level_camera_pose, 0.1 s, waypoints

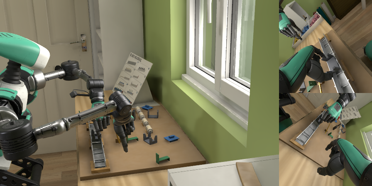R -78 546 1140, 16 99 3, -18 0 98, 44, tips 15 6 125, 15 87 125, 6 44 74, -10 40 66, -21 39 60. L -201 601 1363, 5 100 0, -18 0 98, 34, tips 15 -12 124, 15 -77 125, 6 -45 63, -10 -43 56, -22 -42 51. Base. Camera 686, -1 30 96, 100 4 0
R481636535516599503482500598044t500500500i500500500m500500500r500500500l500500500 L450650591505600500482500598034t500500500i500500500m500500500r500500500l500500500 B500500500

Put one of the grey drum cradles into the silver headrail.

R481636535516599503482500598043l500500499 L450652591505600500481501598019t501478497i502520496r500501500l501501501
